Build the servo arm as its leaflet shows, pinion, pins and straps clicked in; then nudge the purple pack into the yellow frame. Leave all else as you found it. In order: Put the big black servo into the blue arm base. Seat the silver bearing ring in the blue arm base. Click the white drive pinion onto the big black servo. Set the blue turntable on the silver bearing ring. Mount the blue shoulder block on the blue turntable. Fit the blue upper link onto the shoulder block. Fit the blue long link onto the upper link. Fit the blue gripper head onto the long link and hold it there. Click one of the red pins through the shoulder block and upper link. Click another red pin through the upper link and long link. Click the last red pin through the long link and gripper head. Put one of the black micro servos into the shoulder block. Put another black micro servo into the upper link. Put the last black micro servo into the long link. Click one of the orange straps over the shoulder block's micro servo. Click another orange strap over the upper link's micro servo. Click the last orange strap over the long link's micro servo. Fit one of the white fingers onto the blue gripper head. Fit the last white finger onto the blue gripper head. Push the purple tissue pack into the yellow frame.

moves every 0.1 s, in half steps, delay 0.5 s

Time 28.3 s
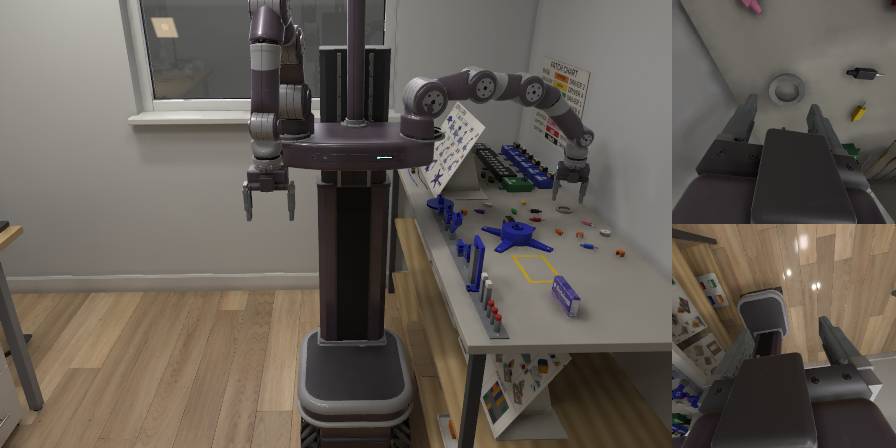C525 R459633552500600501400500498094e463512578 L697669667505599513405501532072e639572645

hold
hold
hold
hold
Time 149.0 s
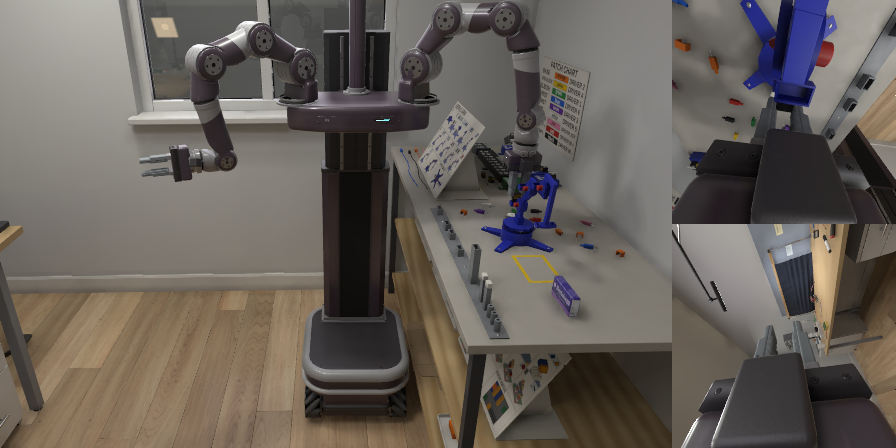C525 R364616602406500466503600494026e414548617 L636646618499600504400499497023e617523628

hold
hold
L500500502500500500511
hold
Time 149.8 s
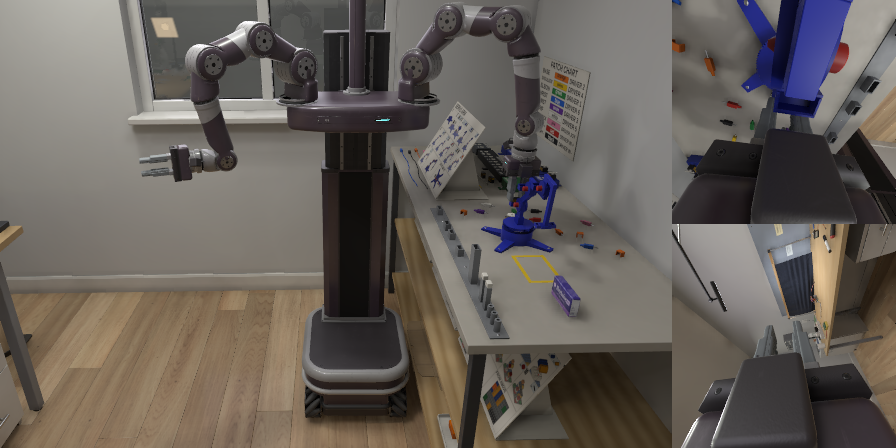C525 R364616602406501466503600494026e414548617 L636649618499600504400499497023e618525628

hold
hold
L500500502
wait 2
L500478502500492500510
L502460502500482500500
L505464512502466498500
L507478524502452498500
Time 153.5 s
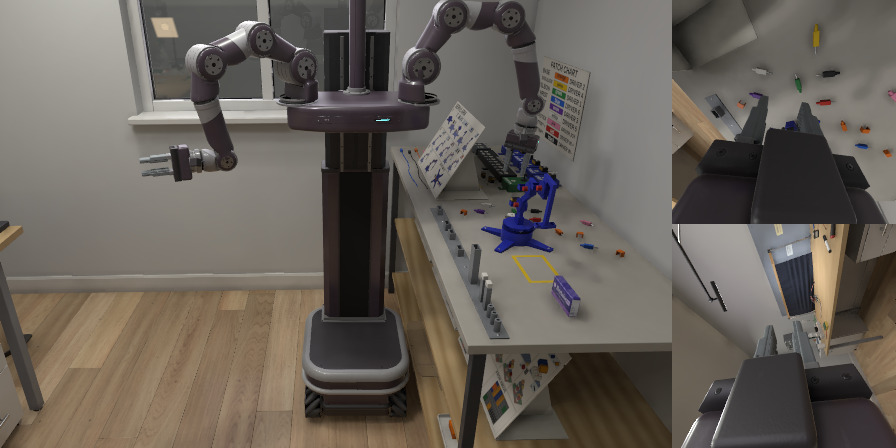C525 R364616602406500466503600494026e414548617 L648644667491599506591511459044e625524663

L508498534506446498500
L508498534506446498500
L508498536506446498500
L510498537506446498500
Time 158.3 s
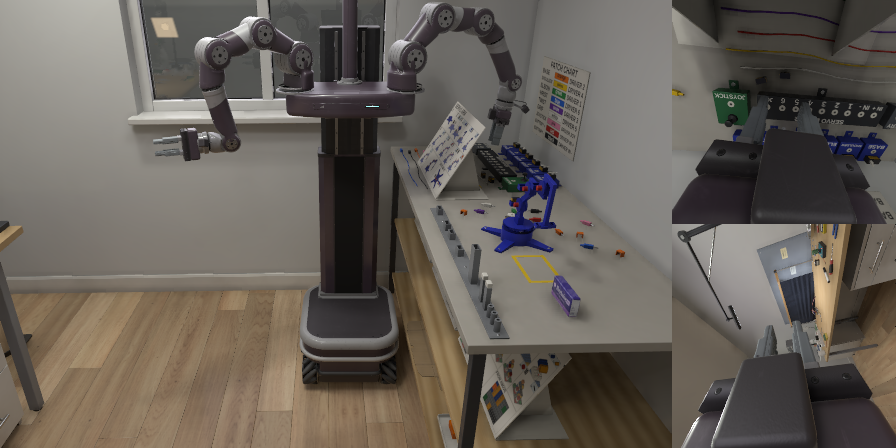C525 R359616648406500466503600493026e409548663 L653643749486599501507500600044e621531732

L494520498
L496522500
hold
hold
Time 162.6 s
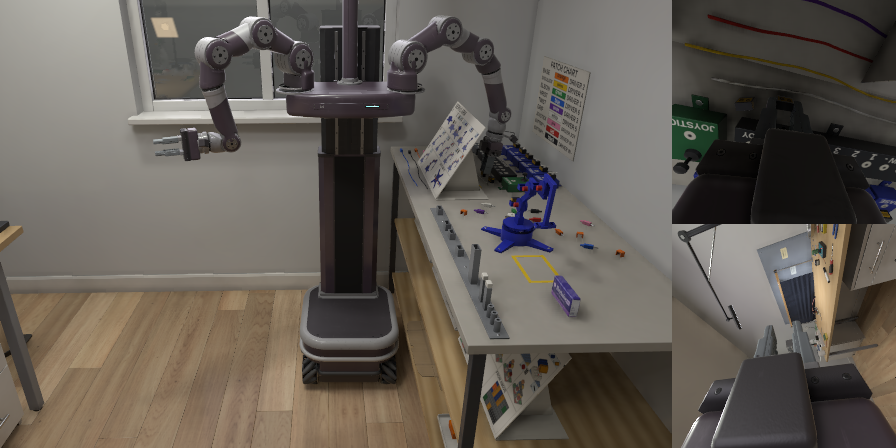C525 R359616648406500466503600494026e409548663 L649670749487599499492500600023e624553736

L495482442494554500500
L495486440492554500500
L495488440492554500500
L495488440494556500500
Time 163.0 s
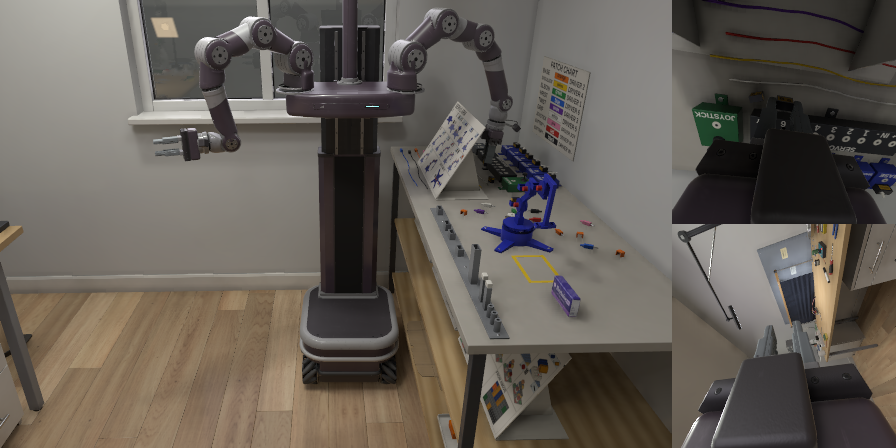C525 R359616648406500466503600494026e409548663 L648660747488599500506501600023e623544734

L495488442494556498500
L493488442492554498500
L495486442492554500500
L495486442494554500500
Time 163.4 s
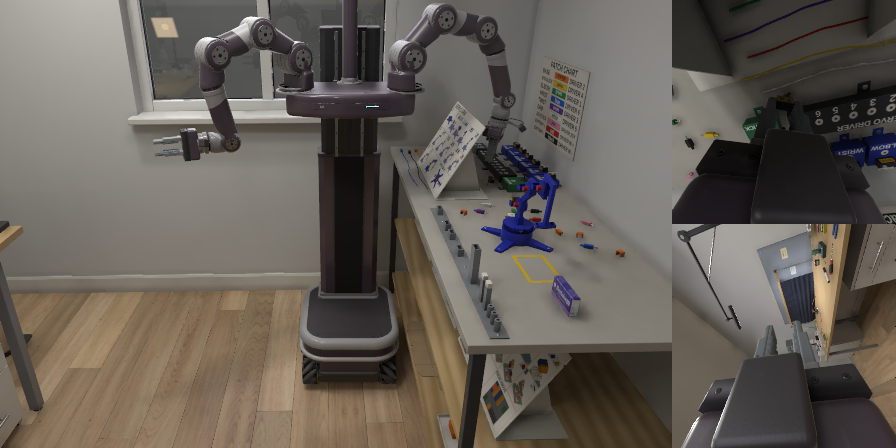C525 R359616648406500466503600494026e409548663 L647655732489599501551505586023e623536724

L493488442494554500500
L495488442494556500500
L495486442494556500500
L495484442494554500500
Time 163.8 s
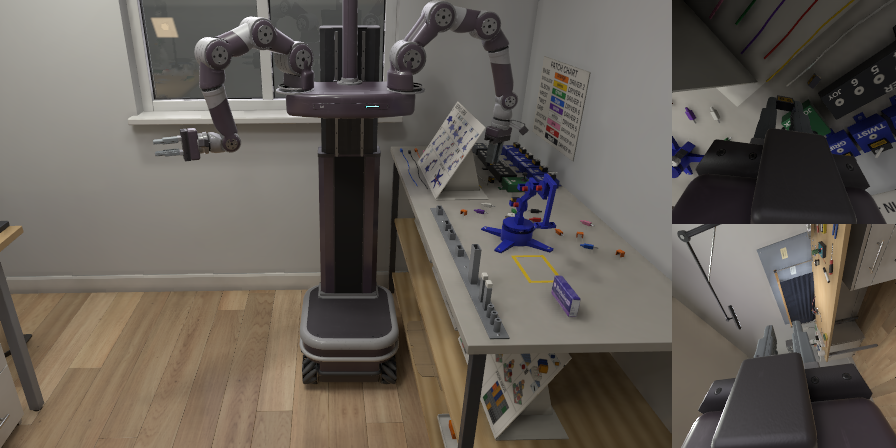C525 R359616648406500466503600494026e409548663 L646653721491600501579507561023e623533717

L495484442494554500500
L495484442494554500500
L495484442494554500500
L497484442494554500500
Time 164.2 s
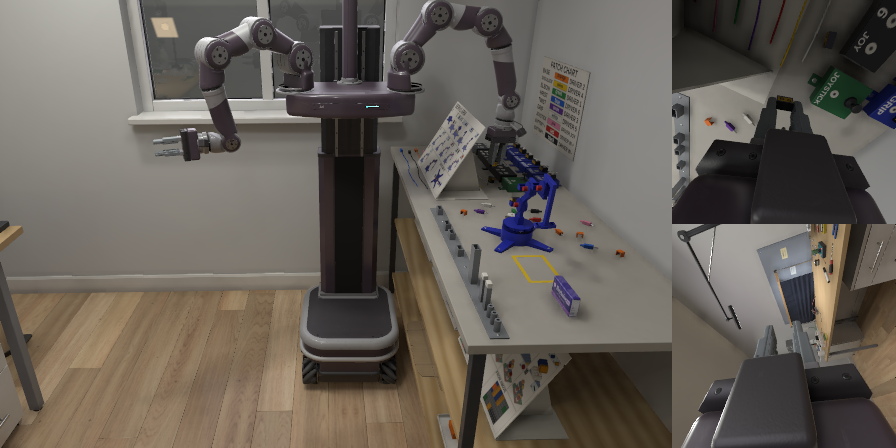C525 R359616648406500466503600494026e409548663 L645650708492600502597508523023e622530708

L497484444494556500500
L495484444494556500500
L495482444496554500500
L497482444496554500500
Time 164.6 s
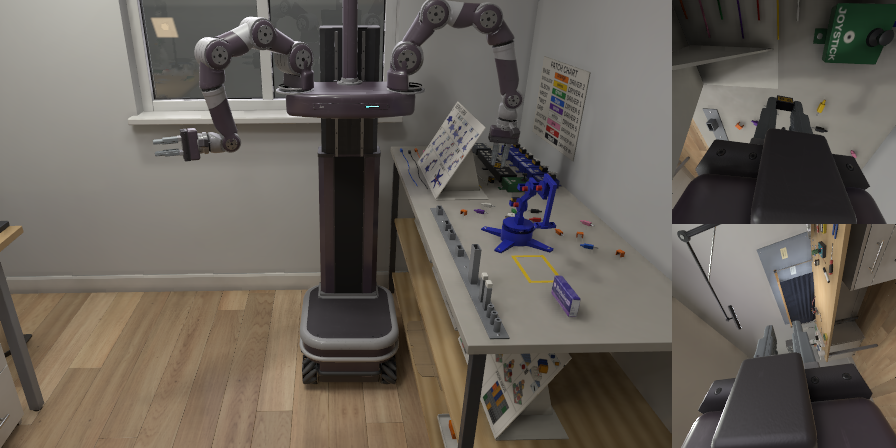C525 R359616648406500466503600494026e409548663 L643647695493600502598507481023e620526699

L497482442494554500500
L495482442494554500500
L495484444496554500500
L497484444496554500500
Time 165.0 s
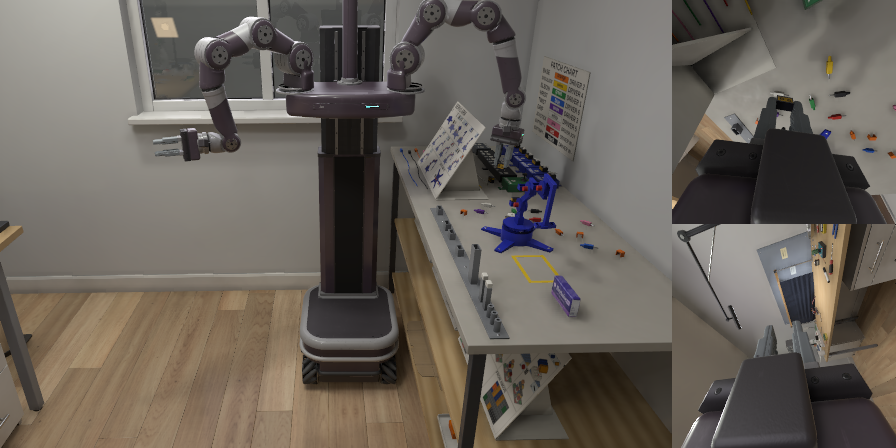C525 R359616648406500466503600494026e409548663 L642643680494600501578505438023e616523689

L497482444496554500500
L495482444494554500500
L495484446494554500500
L497484444496554498500
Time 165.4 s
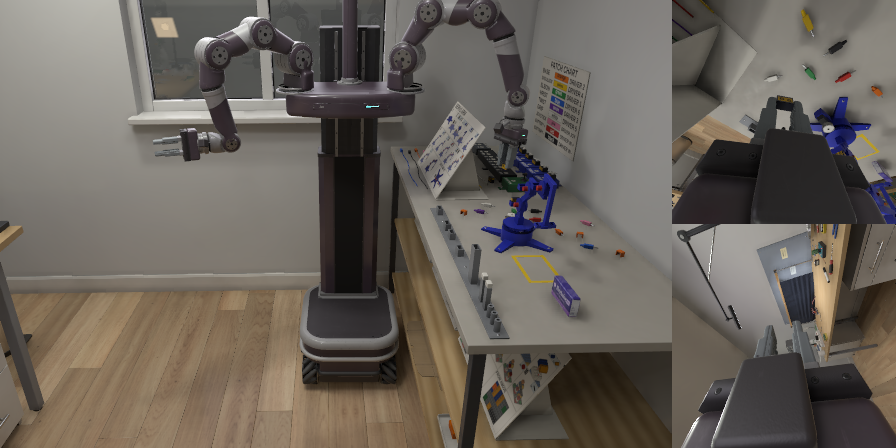C525 R359616648406500466503600494026e409548663 L641640668495600501550503413023e614521683

L495482444496554498500
L495482444496554500500
L497482444496554500500
L495482446496554498500
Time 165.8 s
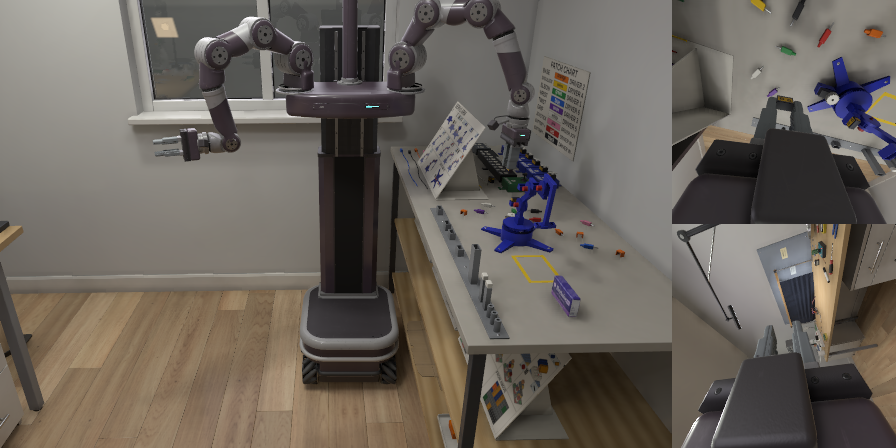C525 R359616648406501466503600494026e409548663 L640636656496600500510500400023e611520677

L495482446496554498500
L495482444496554500500
L497482444496554500500
L497482446496554498500
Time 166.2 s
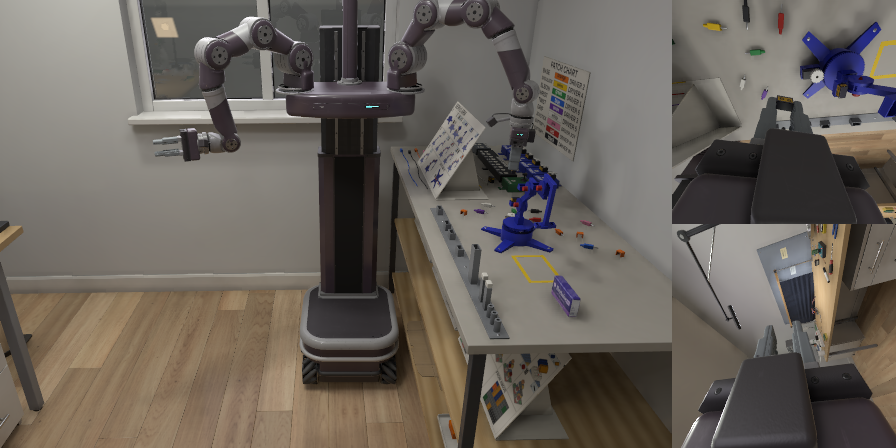C525 R359616648406501466503600494026e409548663 L639632642497600499468498405023e608520670

L495484446494554498500
L495482444494554498500
L495482444496554498500
L495484444496552498500
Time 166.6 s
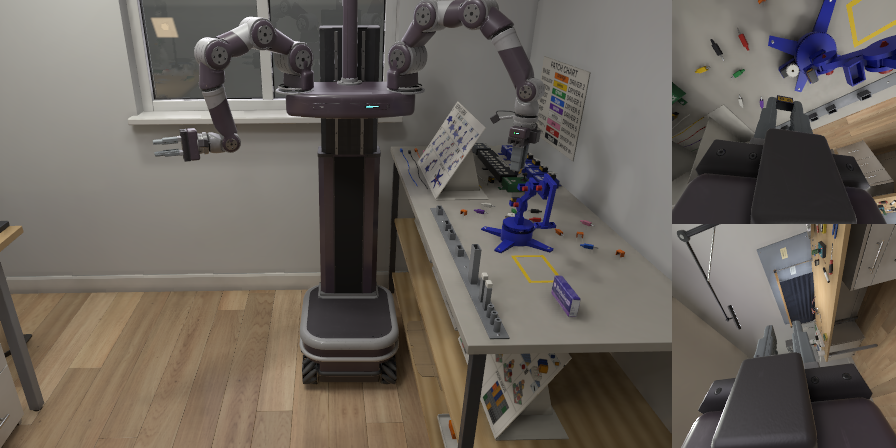C525 R359616647406501466503600494026e409548663 L638628628498600498428497431023e605521663

L497486448496550498500
L498500462496538498500
L497514480498524498500
L498512494
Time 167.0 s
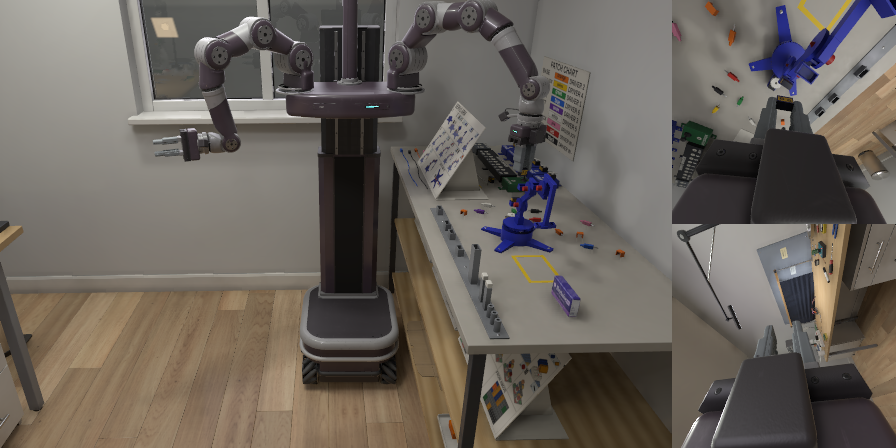C525 R359616648406501466503600494026e409548663 L637624615498600496406497467023e603523658

L500502500498502500500
hold
hold
hold
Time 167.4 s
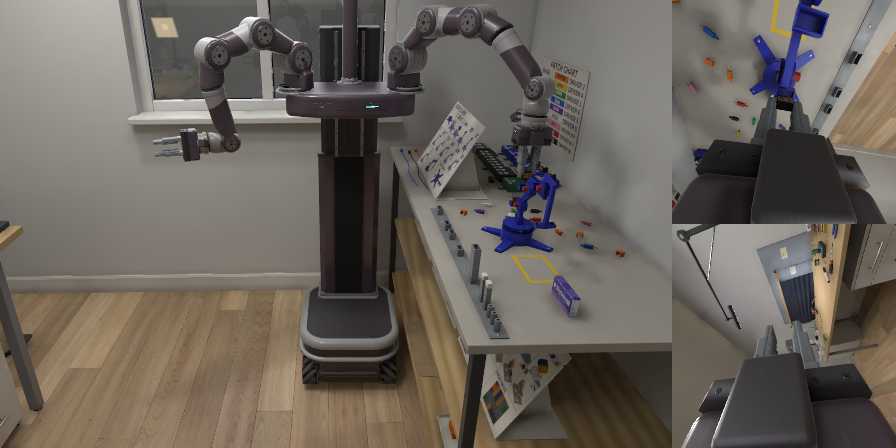C525 R359616647406501466503600494026e409548663 L636624606498600495400498495023e602526654

hold
hold
L502498504
hold
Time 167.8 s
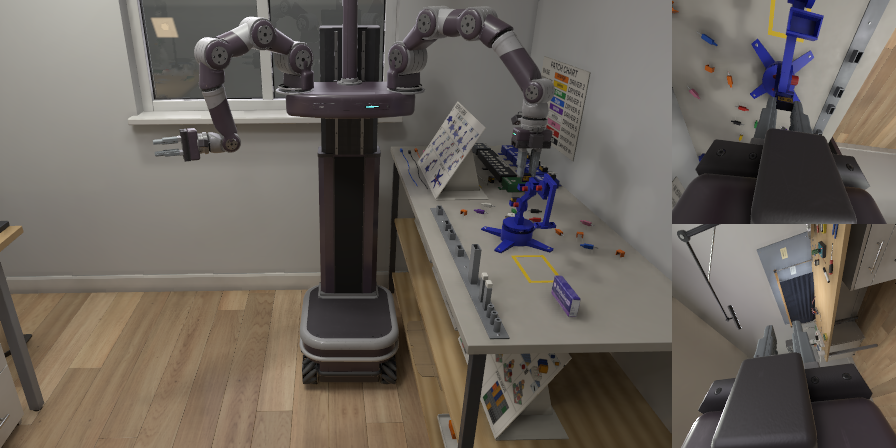C525 R359616648406501466503600494026e409548663 L636625606498600494400498497023e602527653

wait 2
L498502502
L498506504498500498500
L498508504496500496500
L498508504
L500508504
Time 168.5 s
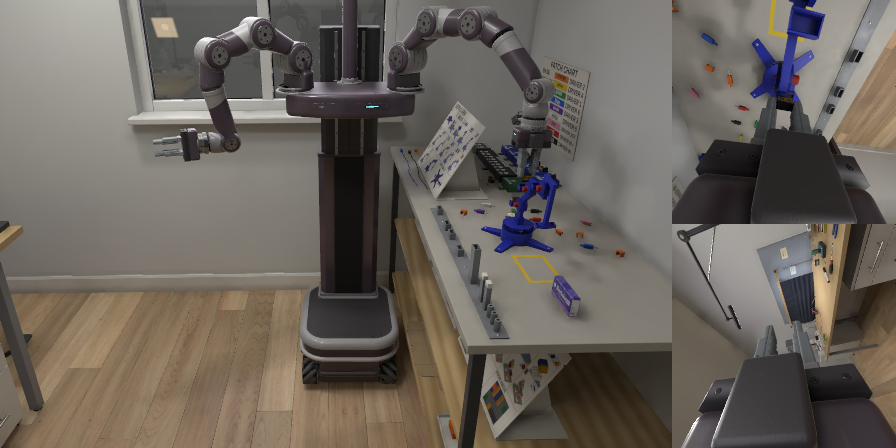C525 R359616648406501466503600494026e409548663 L636625606498600494400498497023e602527654

L500508502
L500510502
L500510502
L500510504
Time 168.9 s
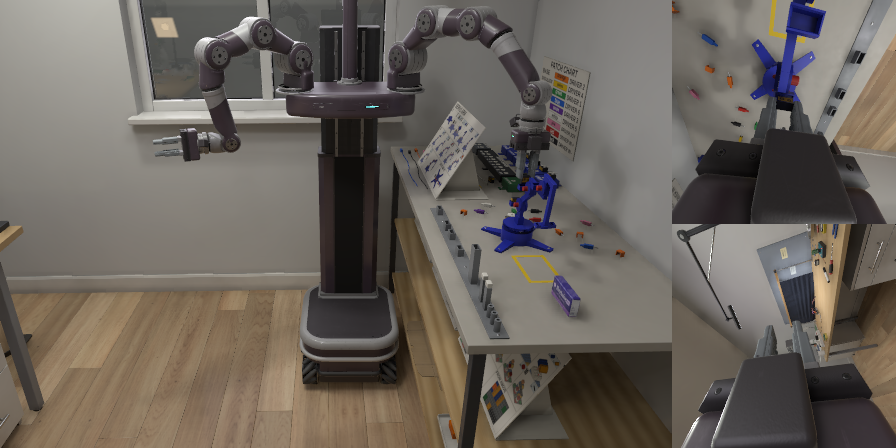C525 R359616648406501466503600494026e409548663 L635627606500600493400500497023e602527654

L500508504
hold
L500500502
hold
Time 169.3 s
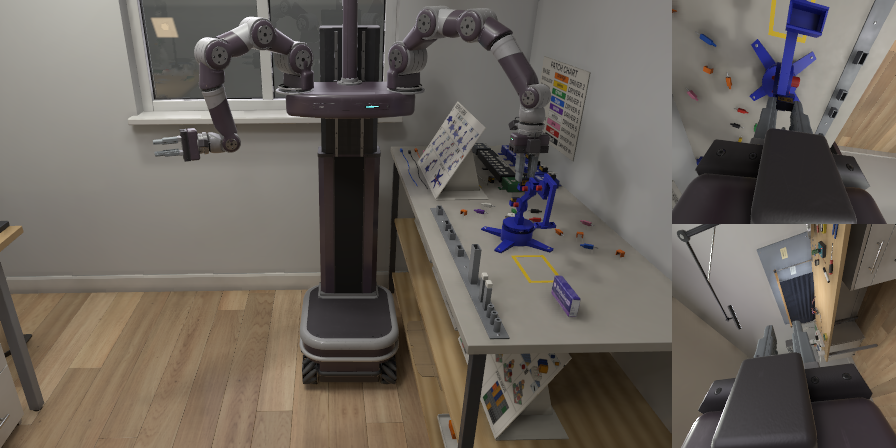C525 R359616647406501466503600494026e409548663 L635629606500600493400500497023e602528653

hold
L500498502500500500511
hold
hold
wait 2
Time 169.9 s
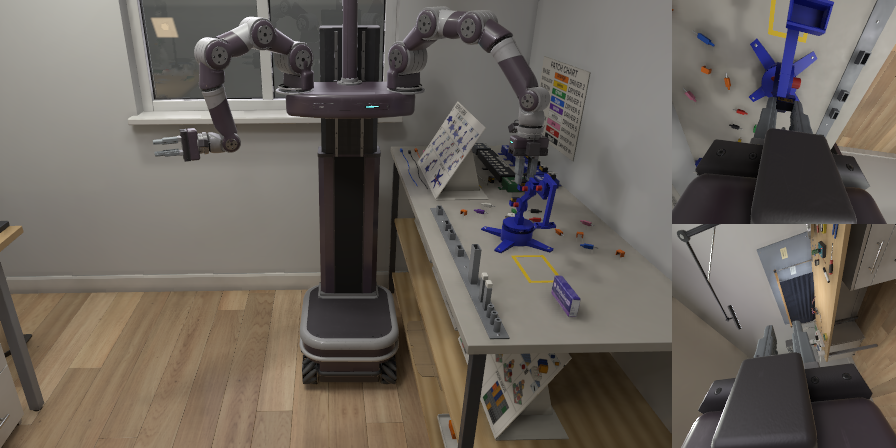C525 R359616648406501466503600494026e409548663 L635631606500600493400500497023e602529653

hold
L503474510500494500510
L511456525502484502500
L527480553502472502500
L544516580504460502500
L551534591504456502500
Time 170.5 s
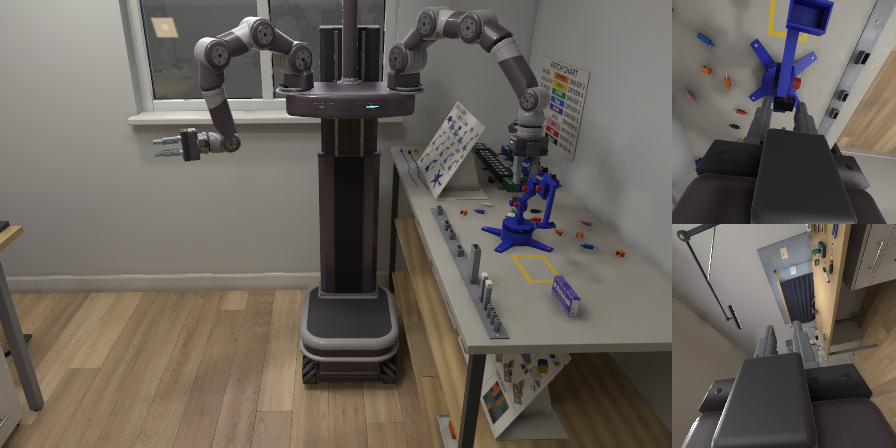C525 R359616648406501466503600494026e409548663 L635631606500600493400500497034e602529653

L551538593504456502500
L545538594504456502500
L539536598504456502500
L533532600502456502500
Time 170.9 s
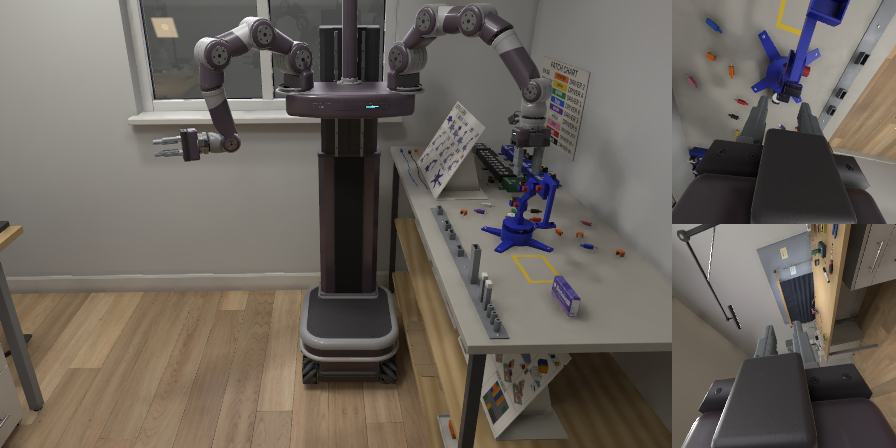C525 R358616647406501466503600494026e409548663 L638626612500600493401499485044e603525657

L529530604502456502500
L521530605504456502500
L517528605504456502500
L513526607504454502500
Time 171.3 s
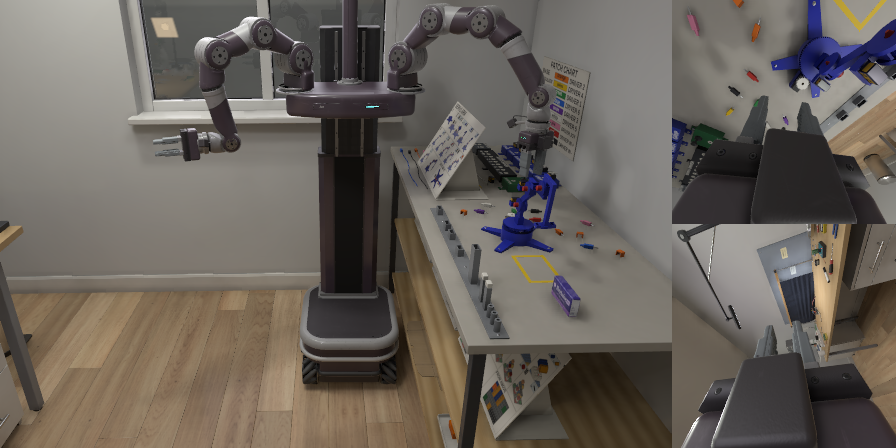C525 R359616648406500466503600494026e409548663 L650635635499600496414497449044e614528668

L513526609504454502500
L509526609504456502500
L505526608504456502500
L503526606504456502500
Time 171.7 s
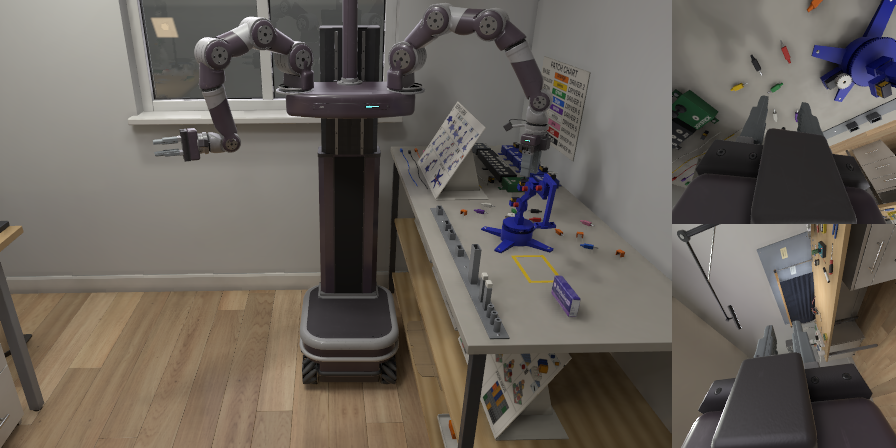C525 R359616648406500466503600494026e409548663 L656642658498600497436496423044e620530680

L497526606504456502500
L489526606502456502500
L485526605502456502500
L481526605504456504500
